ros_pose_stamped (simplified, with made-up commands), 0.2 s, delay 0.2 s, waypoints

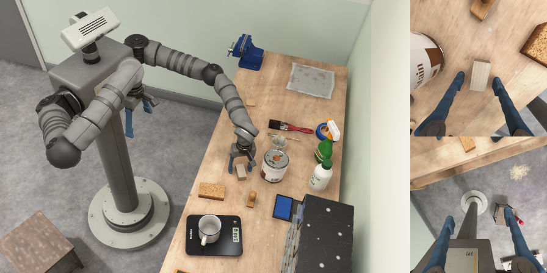R 327 -94 324, 0 0 -100, 16 -99 0, 124. L 673 139 21, 0 0 -100, -75 -66 0, 72. Camera 1019 -750 1344, -33 55 -76, 84 55 3
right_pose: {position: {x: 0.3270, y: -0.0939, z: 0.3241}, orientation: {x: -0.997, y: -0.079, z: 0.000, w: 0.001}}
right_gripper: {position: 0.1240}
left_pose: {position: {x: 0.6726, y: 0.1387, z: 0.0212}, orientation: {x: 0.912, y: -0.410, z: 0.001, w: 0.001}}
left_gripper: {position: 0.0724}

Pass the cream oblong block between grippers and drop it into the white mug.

right_pose: {position: {x: 0.3270, y: -0.0938, z: 0.3241}, orientation: {x: -0.997, y: -0.079, z: 0.000, w: 0.001}}
left_pose: {position: {x: 0.6726, y: 0.1387, z: 0.0214}, orientation: {x: 0.912, y: -0.410, z: 0.002, w: 0.001}}
left_gripper: {position: 0.0000}
